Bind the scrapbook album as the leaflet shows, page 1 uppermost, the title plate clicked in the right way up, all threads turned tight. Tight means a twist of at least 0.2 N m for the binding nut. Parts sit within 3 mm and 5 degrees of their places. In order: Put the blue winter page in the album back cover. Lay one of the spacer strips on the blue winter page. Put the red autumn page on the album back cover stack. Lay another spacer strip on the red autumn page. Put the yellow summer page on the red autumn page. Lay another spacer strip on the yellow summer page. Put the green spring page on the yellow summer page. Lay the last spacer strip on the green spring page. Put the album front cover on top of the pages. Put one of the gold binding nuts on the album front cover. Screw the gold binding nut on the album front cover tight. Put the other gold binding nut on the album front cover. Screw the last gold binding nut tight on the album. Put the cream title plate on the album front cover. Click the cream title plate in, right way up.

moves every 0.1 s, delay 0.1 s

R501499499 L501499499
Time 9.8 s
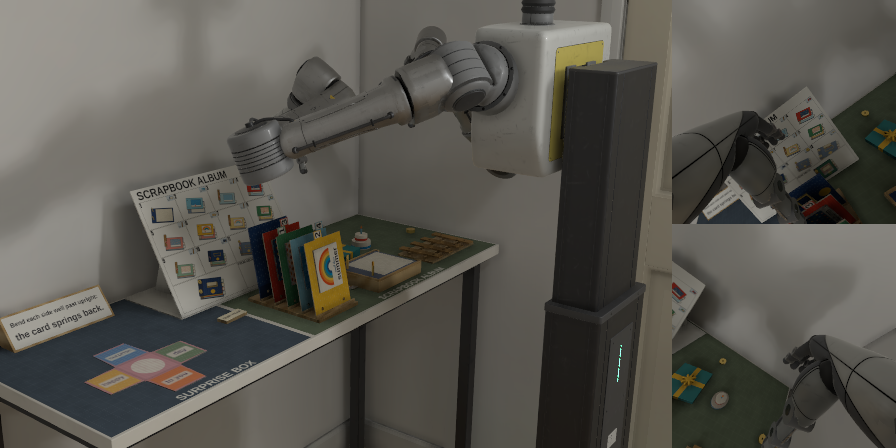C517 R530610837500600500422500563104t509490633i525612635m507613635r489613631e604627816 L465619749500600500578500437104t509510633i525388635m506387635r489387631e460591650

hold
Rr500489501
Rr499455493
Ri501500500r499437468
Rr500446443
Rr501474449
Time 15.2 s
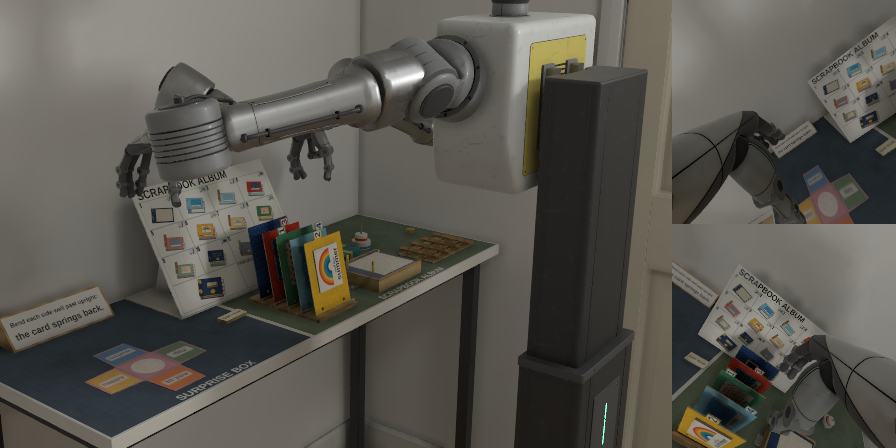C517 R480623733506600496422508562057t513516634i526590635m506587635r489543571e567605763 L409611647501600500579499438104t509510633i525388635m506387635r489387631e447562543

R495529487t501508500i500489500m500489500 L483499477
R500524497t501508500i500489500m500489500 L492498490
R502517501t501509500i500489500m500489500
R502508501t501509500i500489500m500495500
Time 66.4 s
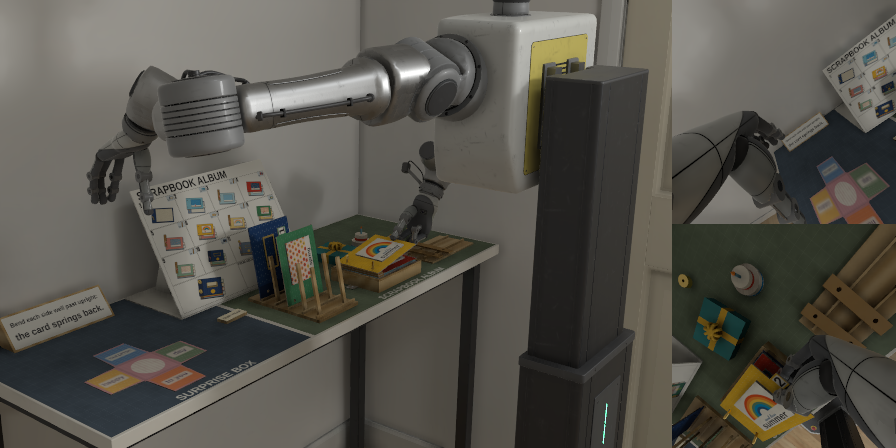C517 R531677788440532426510594533000t517543634i525560635m507557635r488547560e623617755 L401611637500600500579500438104t509510633i525388635m506387635r489387631e451555536

Rt500497499i499504499m500505499
Rt499492500i500508500m500509499r500498505
Ri501507500r500499505
Rt499495501i501503501m499508501r500499506
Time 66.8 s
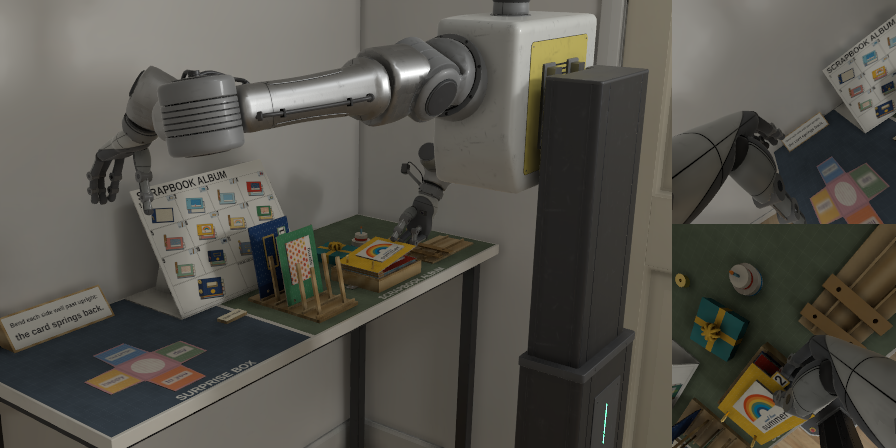C517 R531677787441533427510594534006t517540633i524564635m507561634r488547561e623618755 L401611637500600500579500438104t509510633i525388635m506387635r489387631e451555536

Ri501499500r501499506
Rm499505502
Rm500505502r501498504
R502500501r500499502
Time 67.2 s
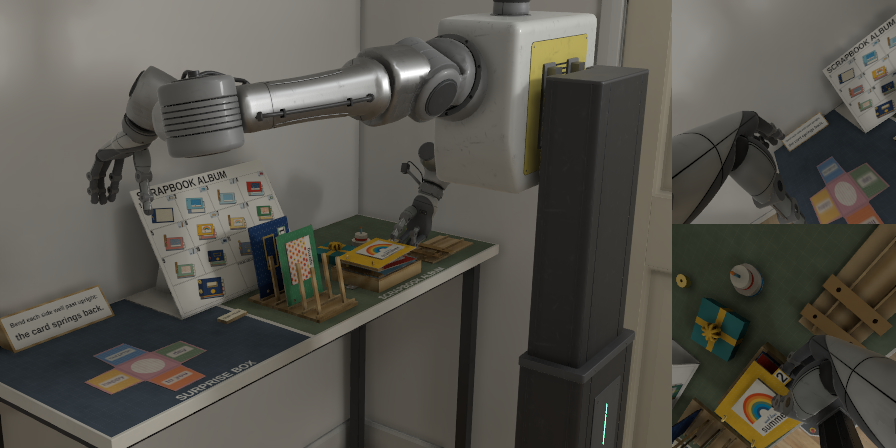C517 R531677788441533427510594534014t516535634i526566635m506565634r489545569e623617755 L401611637500600500579500438104t509510633i525388635m506387635r489387631e451555536

R504500503m500505502
R507501506m500505502
R510499510t499496500i500504500m500509502
R514494514501500499500t499493500i500507500m500514501
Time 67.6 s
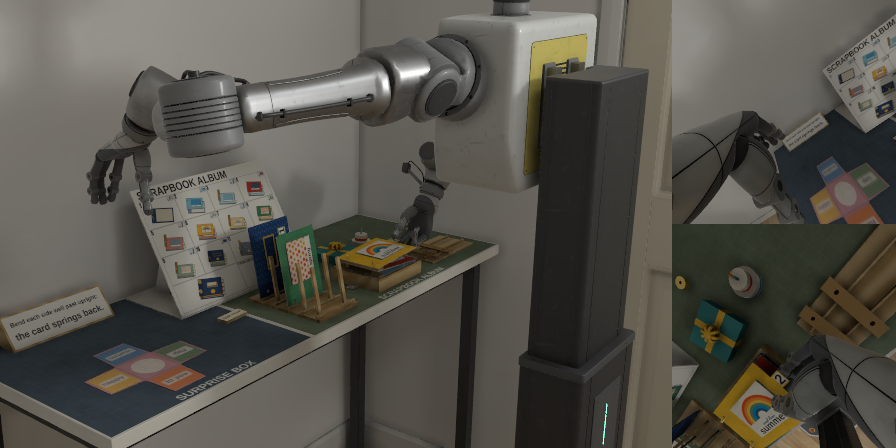C517 R533677789440533427510594533015t516535634i526566635m506567635r489544571e624617756 L401611637500600500579500438104t509510633i525388635m506387635r489387631e451555536

R516488518504501496500t499497500i500503500m500506500
R519485522510502491500t499496500i500504500
R521487523517502485500t499496500i500504500m500499499
R522494523524502478500
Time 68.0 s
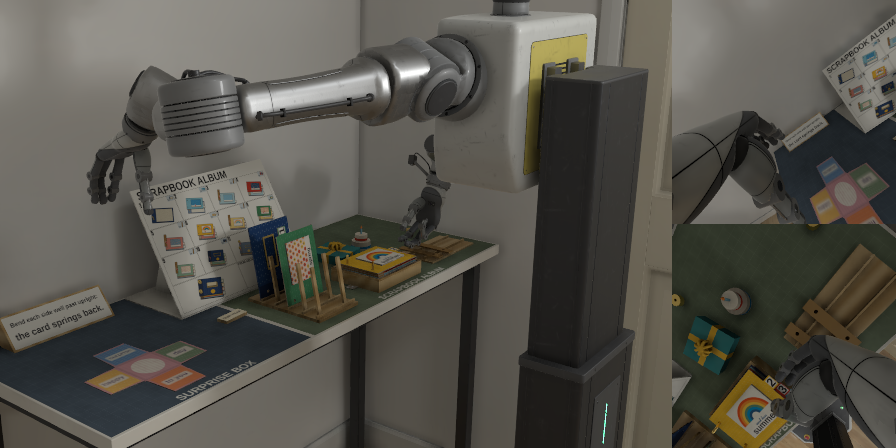C517 R539674797442542430517590540028t515530634i526571635m506576636r489544571e627613758 L401611637500600500579500438104t509510633i525388635m506387635r489387631e451555536

R521501522529503473500
R519504522531504471500
R518505522531504472500
R518506521531503472500m500499500
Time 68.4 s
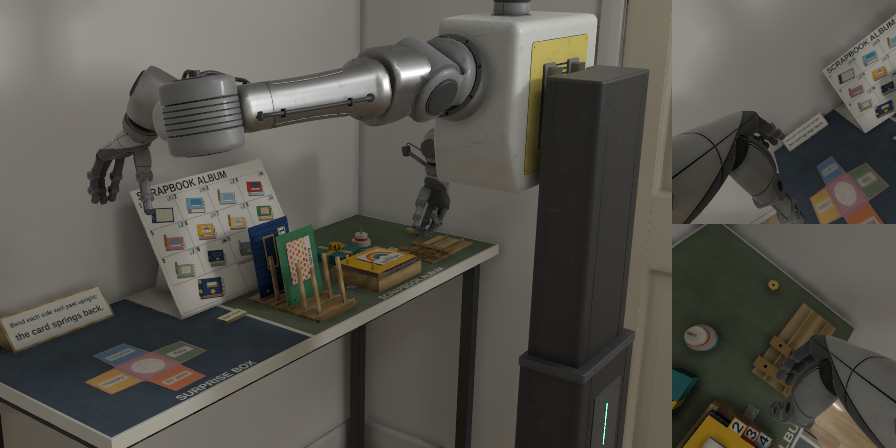C517 R549675808463583457547556568034t515526634i526575635m506576635r489544571e630607762 L402611637500600500579500438104t509510633i525388635m506387635r489387631e451555536

R516507518527503475500
R512506513521503481500
R507503508514502488500
R504501503
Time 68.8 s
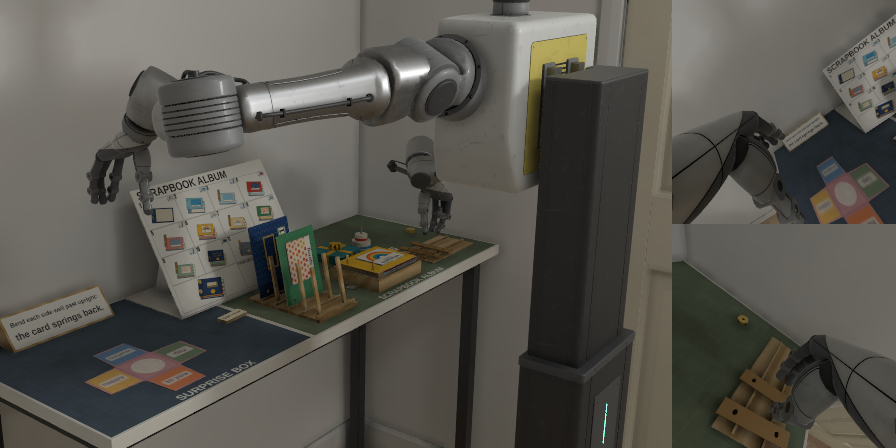C517 R557678818495600494562508578033t515526634i526576635m506575635r489544571e623609763 L401611637500600500579500438104t509510633i525388635m506387635r489387631e451555536

hold
hold
hold
R500506499e496500502
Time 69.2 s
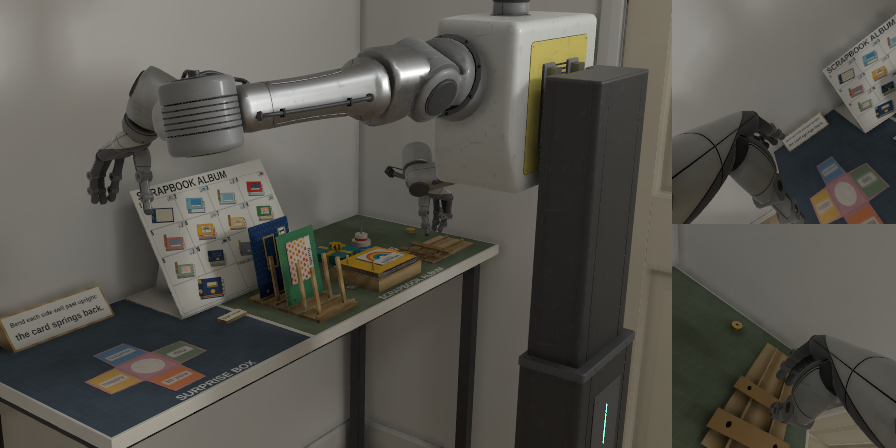C517 R558679819499600500563501578033t515526634i526576635m506575635r489544571e621610762 L402611637500600500579500438104t509510633i525388635m506387635r489387631e451555536

R500513500500499499500
R500518500
R501520500501500500500
R501519499
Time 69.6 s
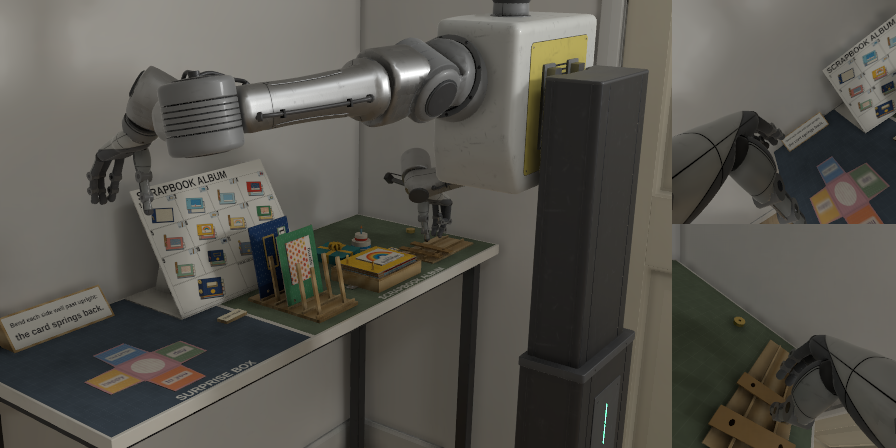C517 R558685819501600500562500578033t515526634i526576635m506575635r489544571e619612761 L401611637500600500579500438104t509510633i525388635m506387635r489387631e451555536

R501514499
R500508499
hold
hold
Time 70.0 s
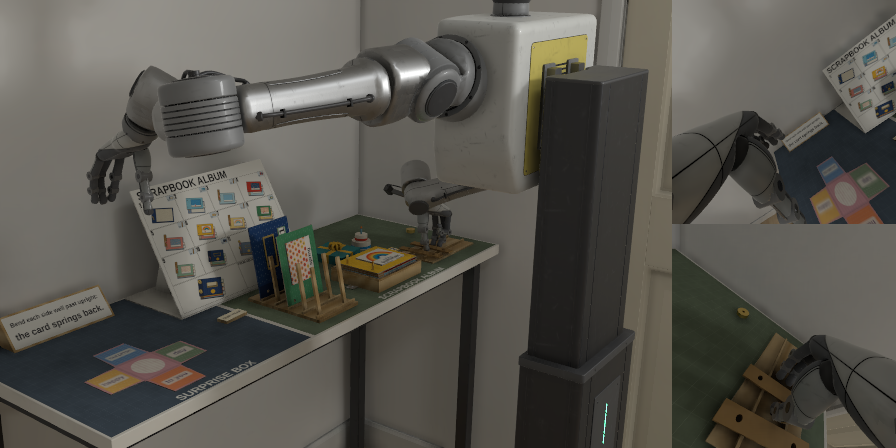C517 R558690819500600500562500578033t515526634i526576635m506575635r489544571e618614760 L401611637500600500579500438104t509510633i525388635m506387635r489387631e451555536

Rt500501500i500499500m500499500
Rt501504500i500495500m500495500
hold
Rt501504500i500495500m500495500
Rt501504500i500497500
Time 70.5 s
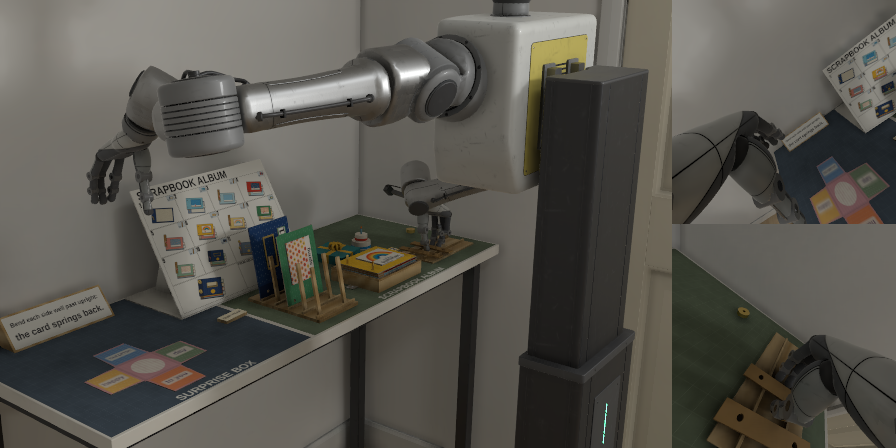C517 R558690819500600500562500578026t515529634i526571635m506571635r489544571e618614760 L401611637500600500579500438104t509510633i525388635m506387635r489387631e451555536

Rt500504499m500498499
Rt502518495i499491498m500491497r500500498
Rt503530488i498484494m500485493r500500497
Rt503529489r500500497
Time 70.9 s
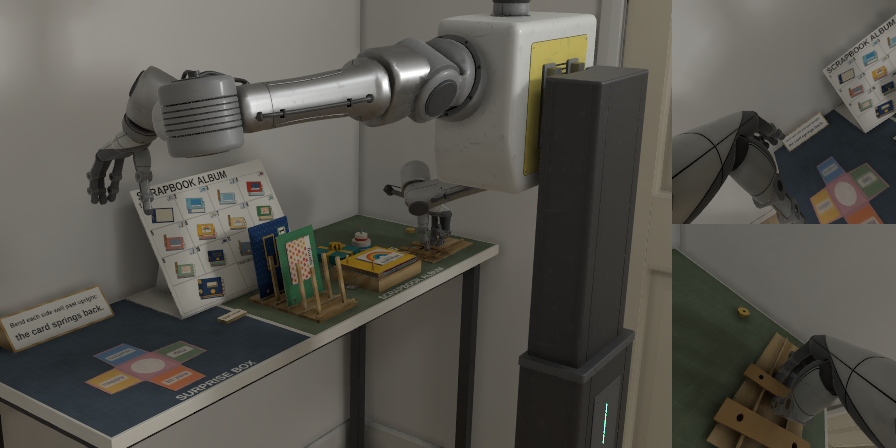C517 R558690819500600500562500578017t516535633i526568635m507568634r489544569e618614760 L401611637500600500579500438104t509510633i525388635m506387635r489387631e451555536

Rt502526490i497486495m499487494r500500497
Rt502524491i497488496m499488495r500500497
Rt501520493i498491497m499490497r500500497
Rt501516495i499492498m500492498r500501497
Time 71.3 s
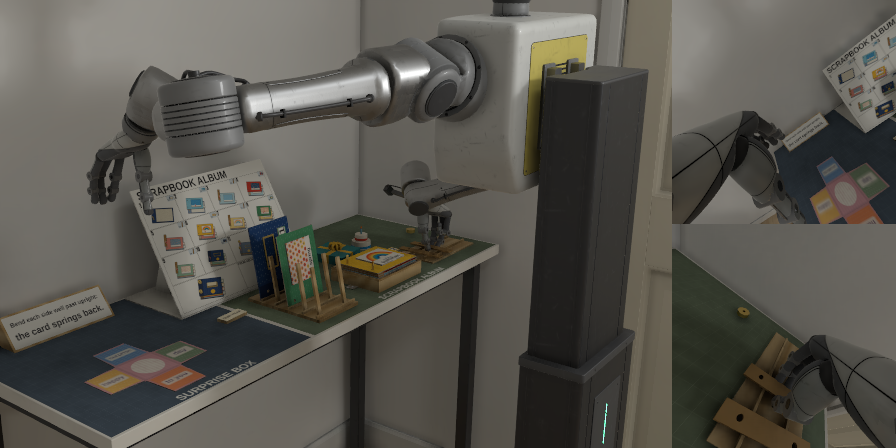C517 R558690819500600500562500578017t516535633i525567635m507567634r489544566e618614760 L401611637500600500579500438104t509510633i525388635m506387635r489387631e451555536

R501499500t500512496i500494498m500494498r500501497
R501494500t500509498i500495499m500495498r500501497
R501488500t500506498i500497499m499496498r500501497
R501481499500499500500t500505499m499497499
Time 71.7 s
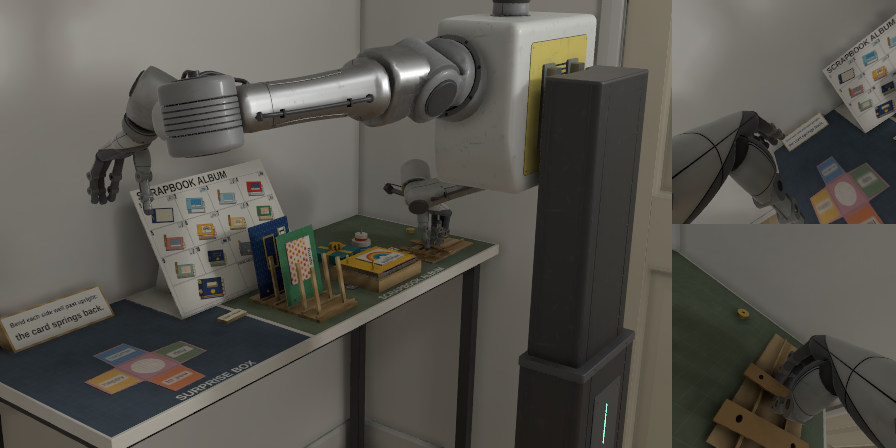C517 R558689819500600500562499578018t516534634i526567635m507567635r489545562e618614760 L401611637500600500579500438104t509510633i525388635m506387635r489387631e451555536

R500476498500496500500t500504499i499498500m500498499r500501499
R497474494499488499500t500507499m500497499r500501500e512485509
R492476489497479499500t500511497i499495499m500495498e516481510
R487478484496468499500t500510497e520477511
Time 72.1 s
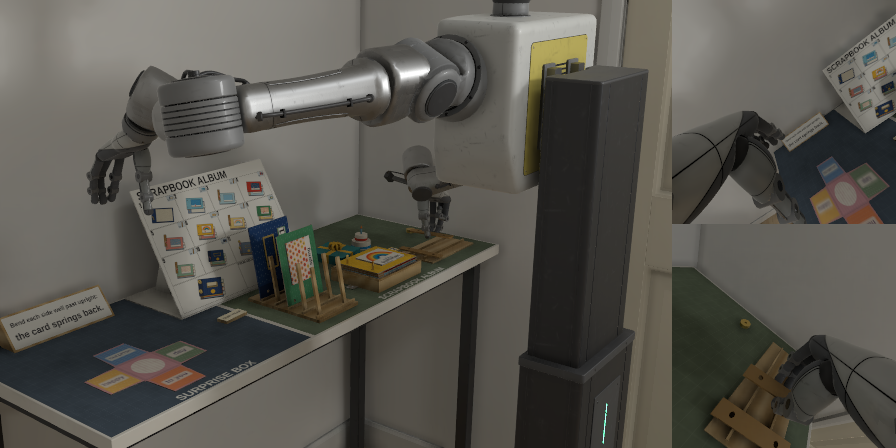C517 R556679817501600500552500585019t516533634i525568636m507568635r489546561e622609763 L401611637500600500579500438104t509510633i525388635m506387635r489387631e451555536

R484480480496460499500t500508498m500495499e523473511
R482481477495456499500t500505499i500496499m500496499e522470511
R482482476495455499500t500505499i500497499r500500501e519469511
R481484475495454500500t500504499i500498499m500497499r500499502
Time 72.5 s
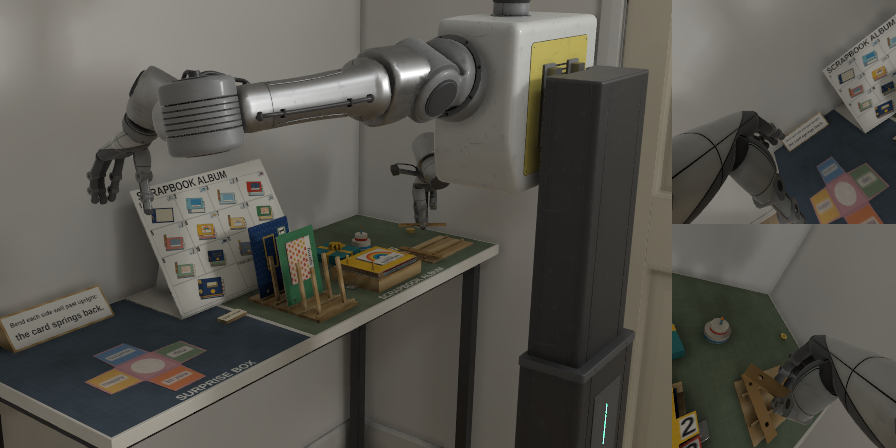C517 R549671809505600495496505600019t516533634i526567635m507567635r489546561e632598767 L402611637500600500579500438104t509510633i525388635m506387635r489387631e451555536

R479488473495454501500t500503499m500498499r500499503
R477493471495454502500t500503499i500499500r500499503
R476497469495455503500r500499503
R475498468495454504500t500506499e492478512
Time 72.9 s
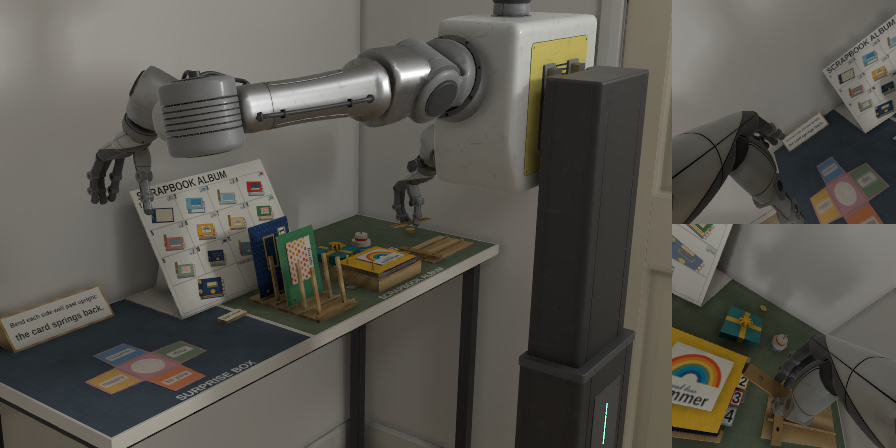C517 R540667797509599494434511575019t516532634i526568635m507567635r489545564e637587771 L402611637500600500579500438104t509510633i525388635m506387635r489387631e451555536

R475499468496454504500t500508498i499497499m500497499r500500499e484476515
R475499469496455504500t500507499
R474499468496455504500t500505499r500501498
R473499466497455504500t500504499i500498500
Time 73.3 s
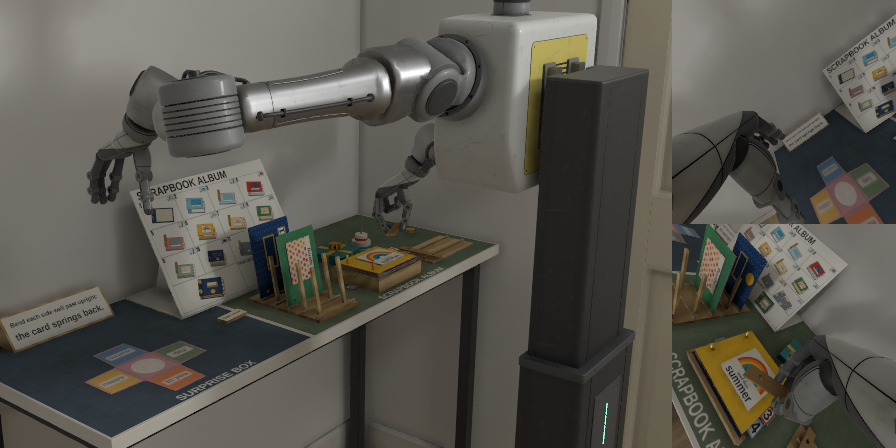C517 R529667783509599495402510517019t516533634i526567635m507568635r489545564e631578777 L402611637500600500579500438104t509510633i525388635m506387635r489387631e451555536

R471500464498455505500t500504499i500499500
R470500463500455505500t500503500m499498500r500499501
R471500463501456505500t500502500r500499502e448500507
R474502466500461505500m500499500r500499503e457512501
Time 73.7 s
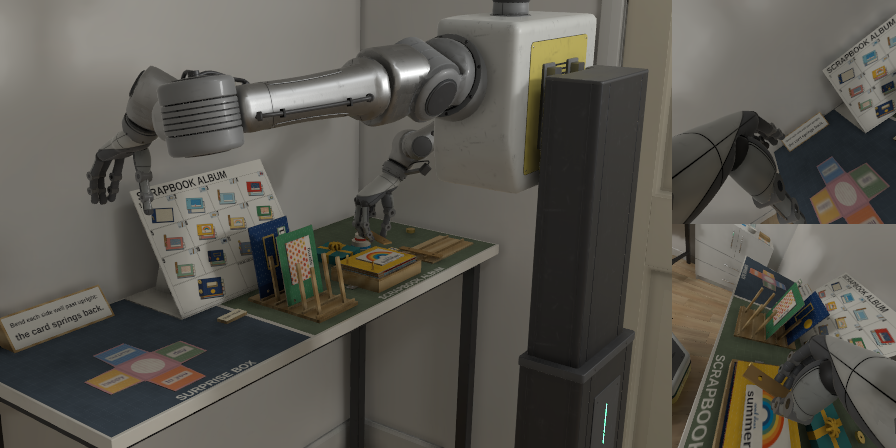C517 R515668766504600500416503445020t515532635i526568636m506567636r489545564e607569784 L401611637500600500579500438104t509510633i525388635m506387635r489387631e451555536

R479505471499468504500i500499500m500499499r500499503e463516498
R487508482500480502500t500502499r500499503
R494511492500490501500
R499510497
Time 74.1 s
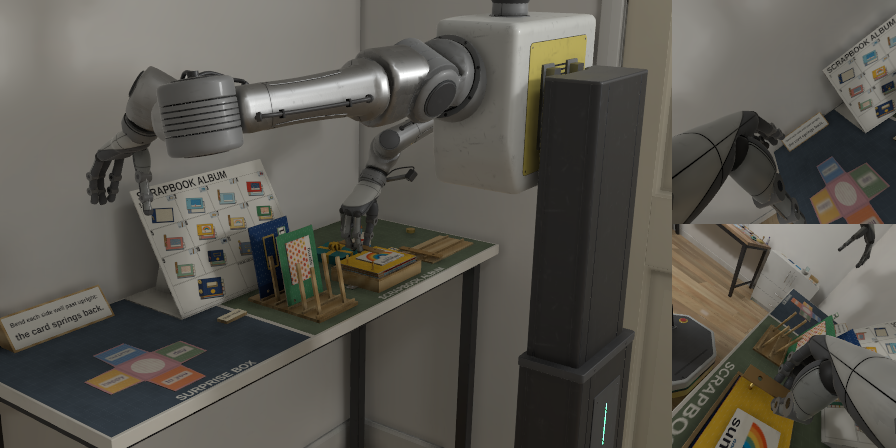C517 R509671758500600500437500422020t515532634i526568636m507568635r489544568e597574784 L401611637500600500579500438104t509510633i525388635m506387635r489387631e451555536

R501507499r500500501
hold
Rr500500501
Rt500501500
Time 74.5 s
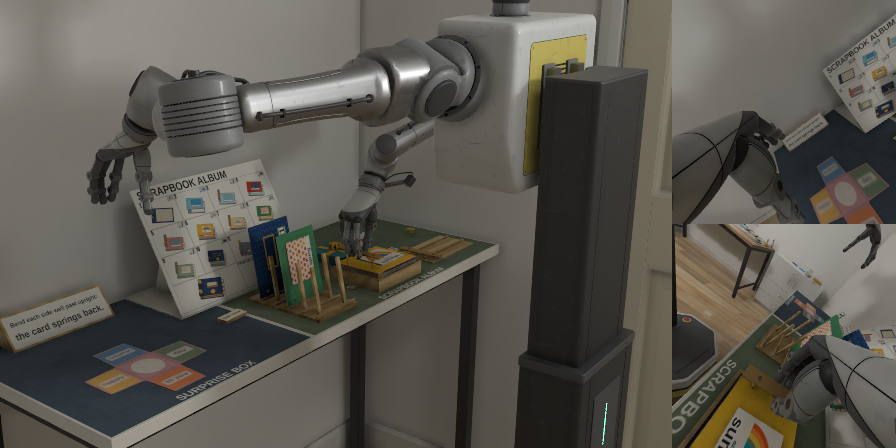C517 R509674758500600500439500421020t515532634i526568636m507568635r489544569e596576783 L401611637500600500579500438104t509510633i525388635m506387635r489387631e451554536

hold
R501500500
R500502500499500498500
R500505500497499497500
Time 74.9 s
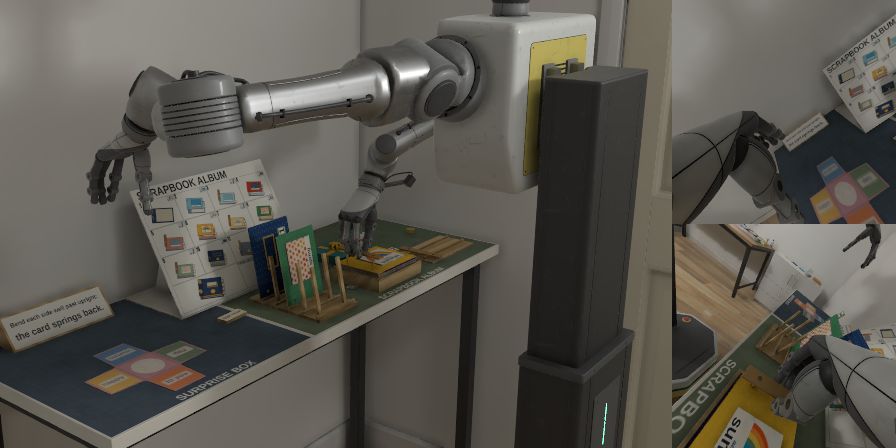C517 R509674758501600499439500421020t515531634i526567636m507567635r489544569e595577783 L401611637500600500579500438104t509510633i525388635m506387635r489387631e451555536

R500506499497499498500
R500506499
R501506500
R501506500
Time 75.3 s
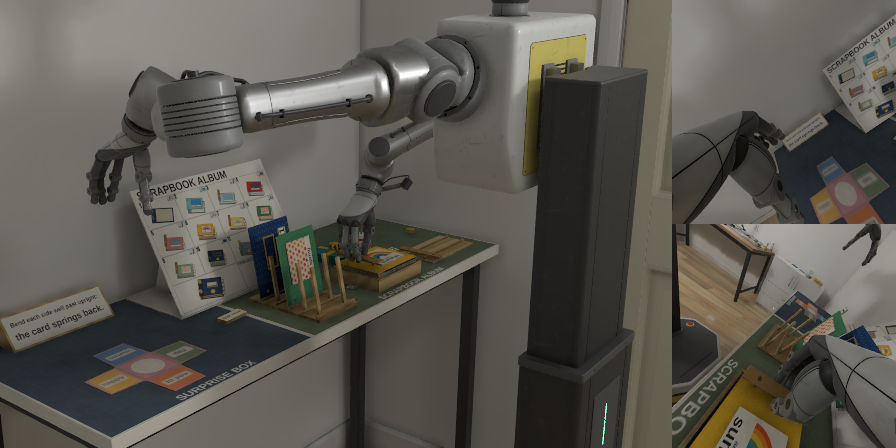C517 R508677758503600497439499420020t515531634i526567636m507567635r489544569e593579782 L401611637500600500579500438104t509510633i525388635m506387635r489387631e451555536

hold
hold
hold
R501502499t500501500
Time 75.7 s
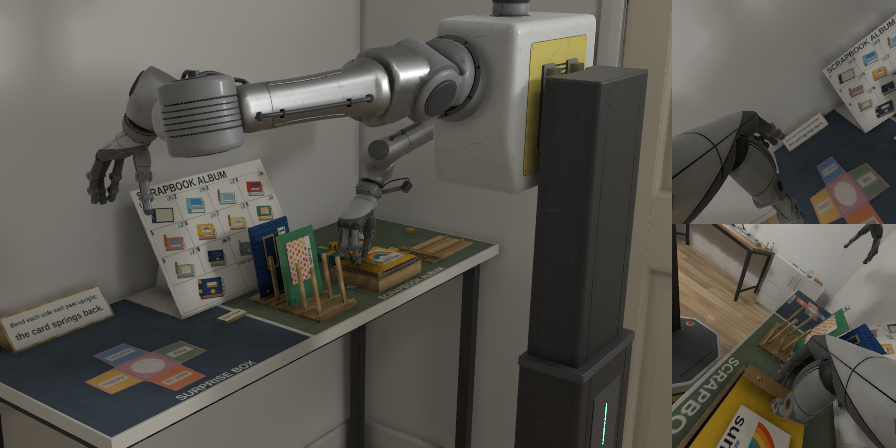C517 R508678758503600497439499420020t515531634i526567636m507567635r489544569e593580782 L401611637500600500579500438104t509510633i525388635m506387635r489387631e451555536

R501505499500500499500t500501500i499500500m500499500
R501506499t500499500i500501500m500501500
R500505499
Rt500498500i501502500m500502500
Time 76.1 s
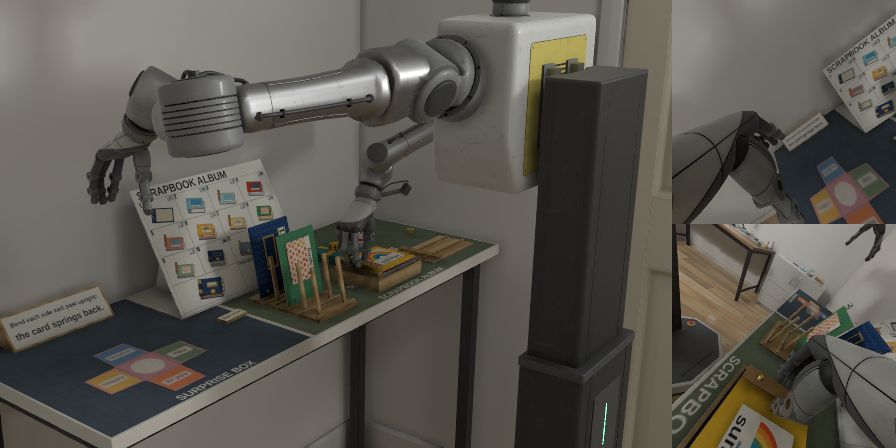C517 R508680757504600496439500420022t515530635i525568636m507568635r489544569e592582781 L401611637500600500579500438104t509510633i525388635m506387635r489387631e451555536

R501501500i500502500m500502500
Rt499496500i500503500m500503500
hold
Rt499495500m500502500
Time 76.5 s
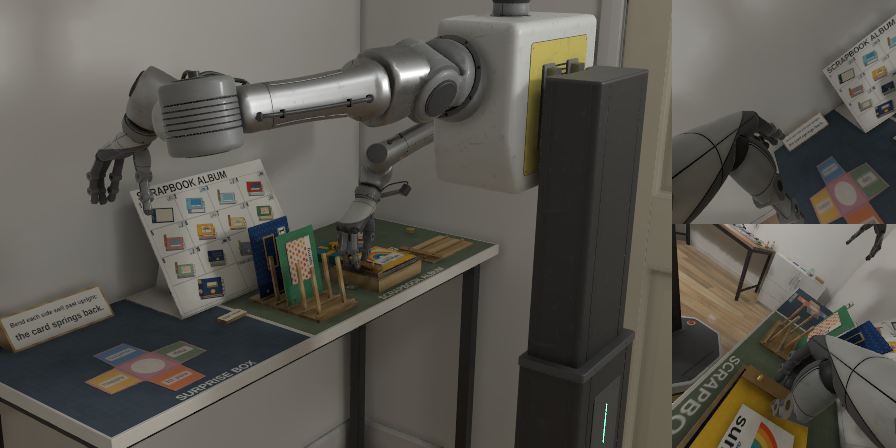C517 R508680757504600497439500420025t515529634i526571636m507571635r489544569e591582781 L401611636500600500579500438104t509510633i525388635m506387635r489387631e451555536

Ri500501500
Rt499495500
hold
R502500500
R502498500t499497501
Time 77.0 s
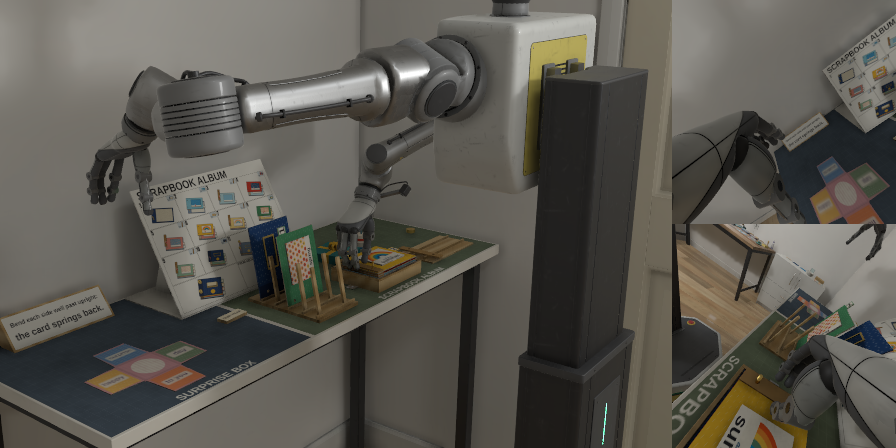C517 R508681757504600497439500420030t515526634i526572636m507572635r489544569e591582781 L401611637500600500579500438104t509510633i525388635m506387635r489387631e451555536

R502492500
R501483500t500500501
R501473499500502501500t501504500i500501500r500500501e504482506
R500466498499505502500i500497499m500499500r500500502
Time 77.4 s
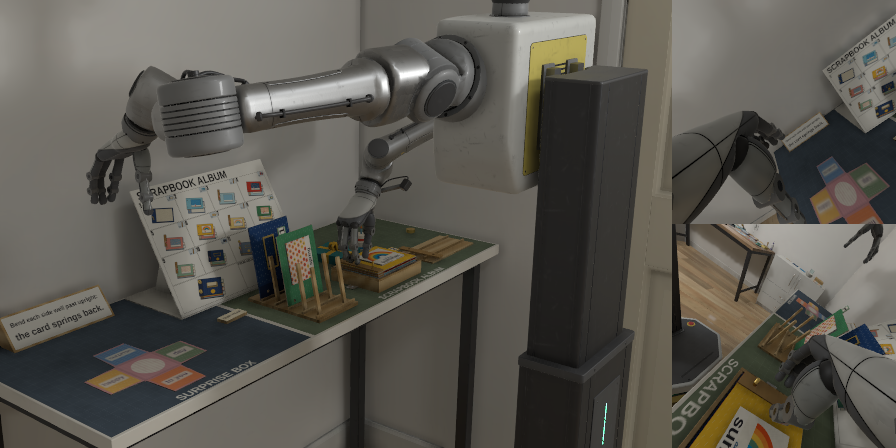C517 R508674757503600497438500421031t514525635i526572636m507572635r489544569e593577782 L401611637500600500579500438104t509510633i525388635m506387635r489387631e451554536

R499459497499512505500t501507499i500494499m500495500
R498455495498520508500t501506500i500494500
R498454493498525510500t501505500m500495500
R498456490497526511500t501504500e541497497
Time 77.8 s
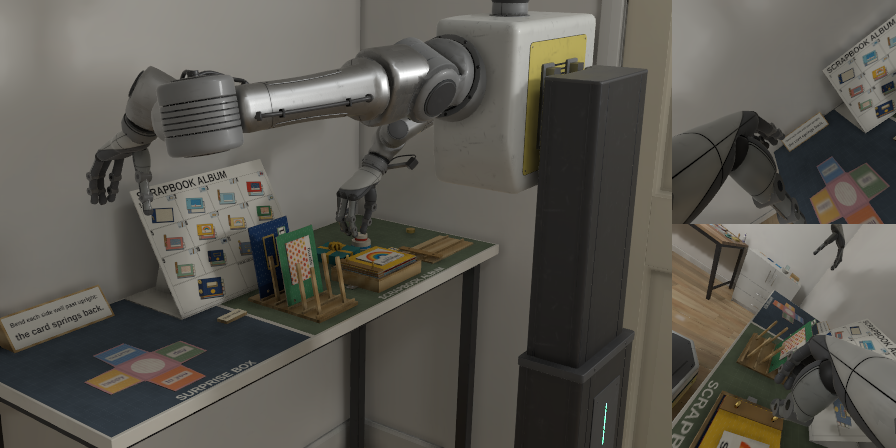C517 R506658756495600496423493436020t515531634i526567635m507568635r489544571e601569785 L401611637500600500579500438104t509510633i525388635m506387635r489387631e451554536

R494460485496527510500t500504499i499498499e545532487
R487465483497530508500t501515495i499492497m500493497r500500498e535560478
R476474482498534504500t500502500i499500500m501500500r500500501
R465486480498536499500t500507498i500497499m500497498r500500499
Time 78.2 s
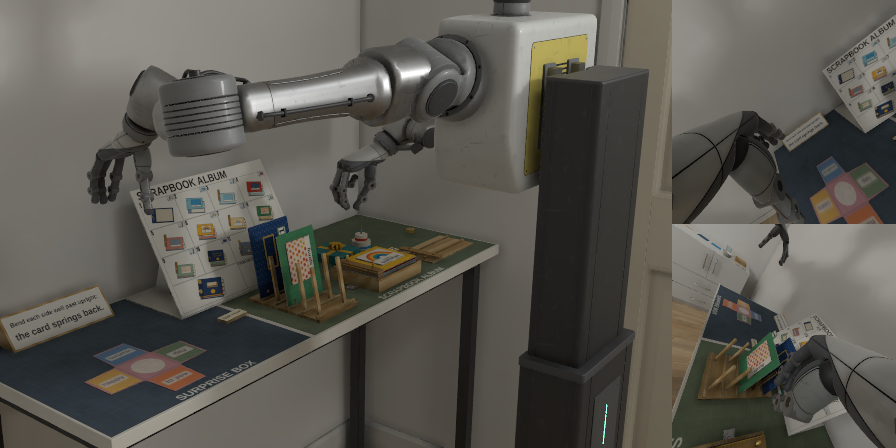C517 R502642750482598497406482473006t517540632i525562634m507563634r489544570e618578780 L402611636500600500579500438104t509510633i525388635m506387635r489387631e451554536

R457494478497536494500t500512496i499494499m499494498r500500497
R453498476497536492500t499497501i501502501m500501501r500500501
R454500474498535491500t498492503i501505502m500505502r500500502
R456500474498534491500
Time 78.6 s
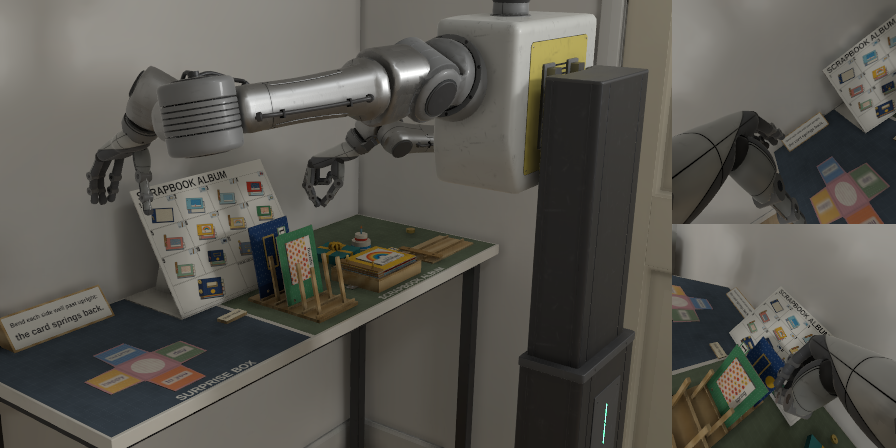C517 R483639741490600499404491525001t518544632i525561634m506561634r489543570e599605769 L401611637500600500579500438104t509510633i525388635m506387635r489387631e451555536

R464499477498529492500m500503501e425515468
R474499483499522494500i500501500
R485499490500513496500
R494500496
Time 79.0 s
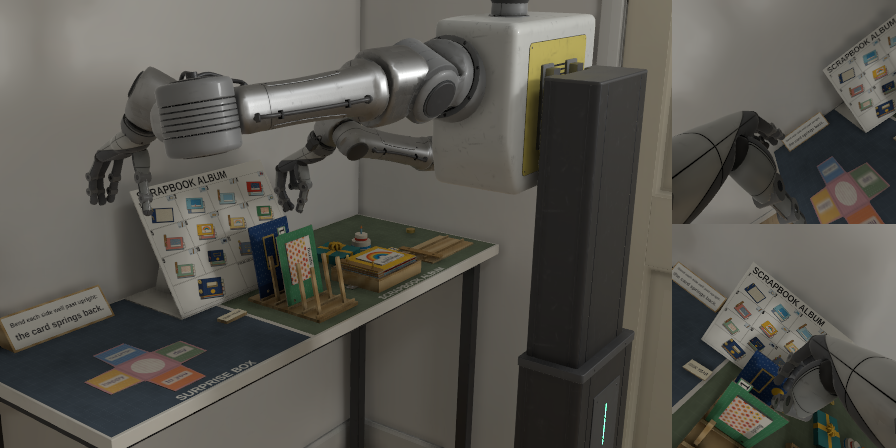C517 R469639733501600498419502559014t516536634i526565636m507566635r489544572e569614756 L401611636500600500579500438104t509510633i525388635m506387635r489387631e451555536

hold
R502499500
hold
R502501499500501500500
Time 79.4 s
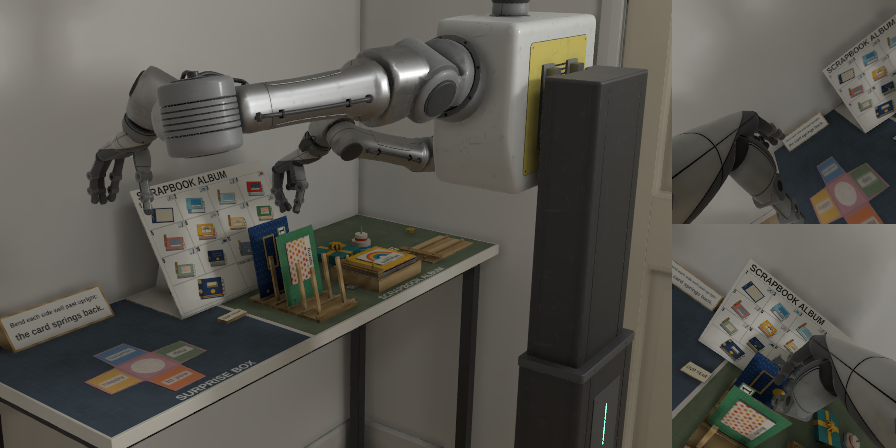C517 R469639732502600498421502561014t516536635i526566636m507566635r489544572e566614754 L402611637500600500579500438104t509510633i525388635m506387635r489387631e451555536

R502506499
R503511498
R505516498
R506520498
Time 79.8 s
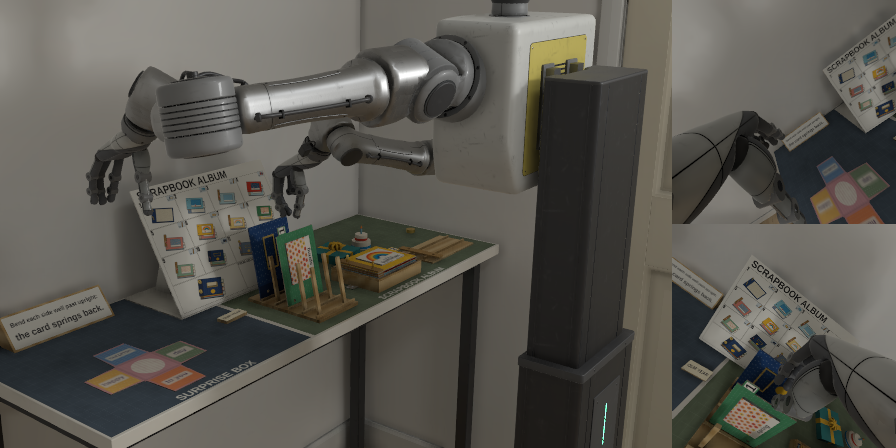C517 R469643731502600498421502562014t516536635i526566636m507566635r489544572e566615753 L401611636500600500579500438104t509510633i525388635m506387635r489387631e451555536

R505521497501500501500
R504518497t501504500i500496500m500496500
R503513498t501506500i500494500m500495500
R503508499m500495500
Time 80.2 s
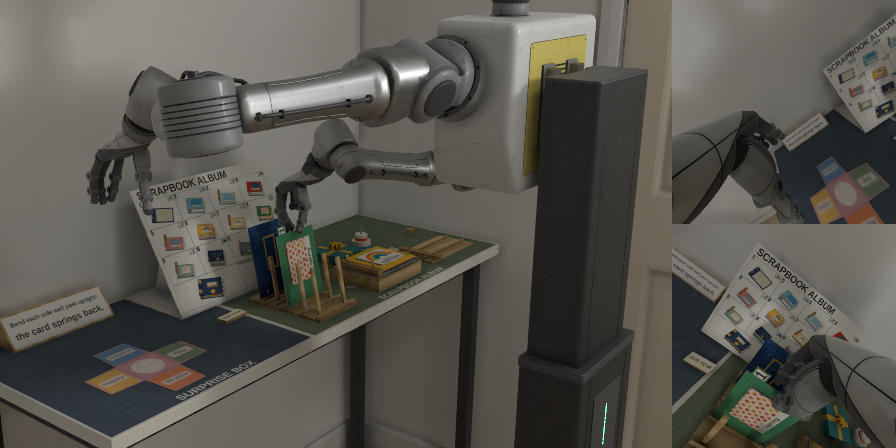C517 R470651730501600499421501562011t516537635i526564636m507564635r489544572e570619751 L401611636500600500579500438104t509510633i525388635m506387635r489387631e451555536

Rt501505500i500494500m500495500
R502500500t501505500i500494500m500495500
Rt501505500m500495500
Rt501509497i498495498m500496498r500500499
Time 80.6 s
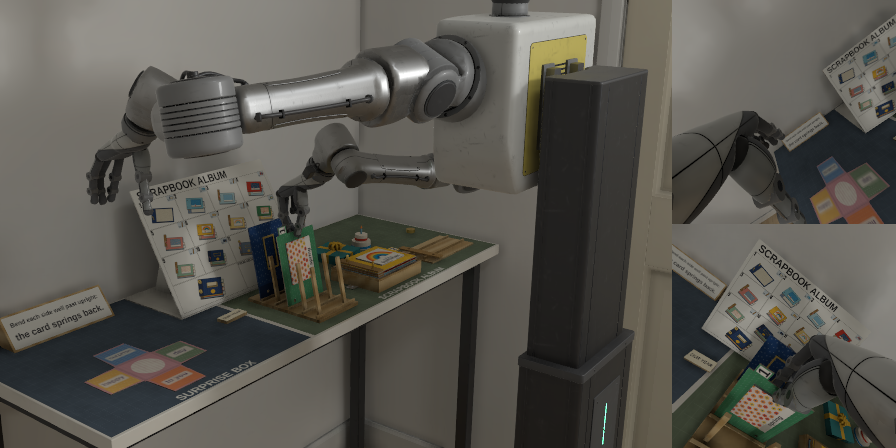C517 R471653730501600499421501562000t517542635i526558636m507558636r489544572e571620750 L401611636500600500579500438104t509510633i525388635m506387635r489387631e451555536

Rt503526488i496488494m499489493r500500497
Rt506541476i494480489m498482488
R501498500t506543473i495478488m498480487r500500497
R501495501499500499500t506542474i494476488m498479487r500500497
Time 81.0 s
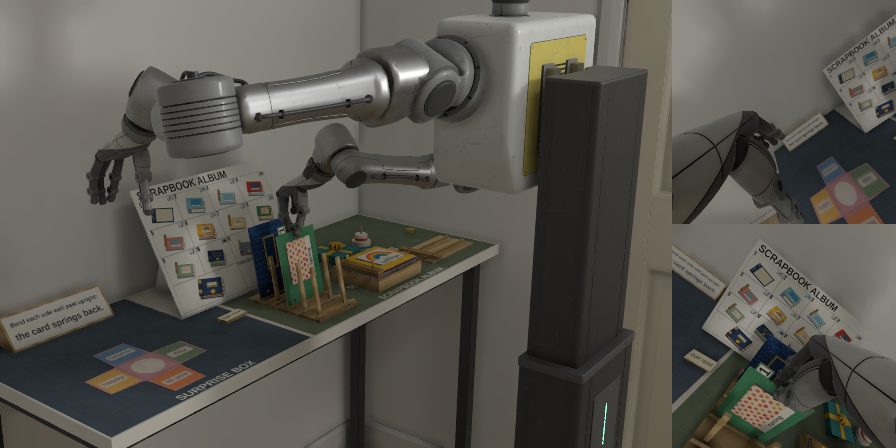C517 R471653730501600499421502562000t518545634i527557635m507557635r489544569e571620750 L401611636500600500579500438104t509510633i525388635m506387635r489387631e451555536

R499489502498500498500t506542474r500500497e492492505
R498482505497500497500t506541475r500500497
R500473511497500497500t505541474r500500497
R504467518498500497500t505541474r500501497
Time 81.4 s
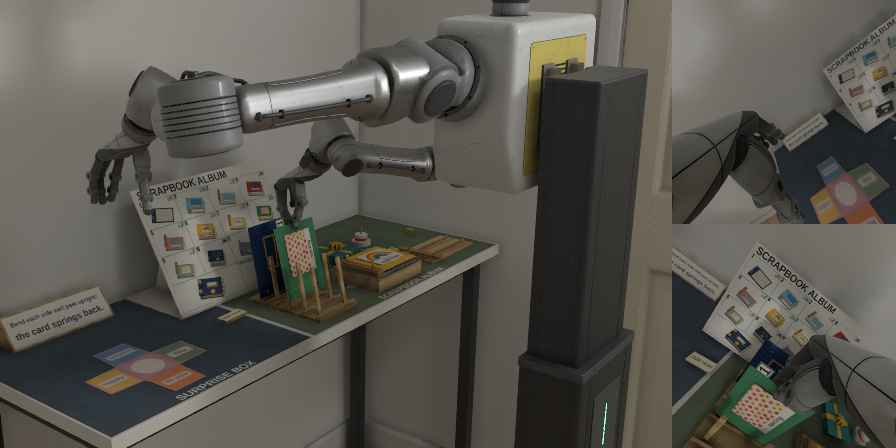C517 R470646732505600495421507561000t518546634i525558636m507557635r489544565e568616753 L401611636500600500579500438104t509510633i525388635m506387635r489387631e451555536

R513466528t505541474r500501497
R521469537499500499500t505541475i494475487r500501497e517481525
R529476543t505541475r500501498
R533483546t505541475
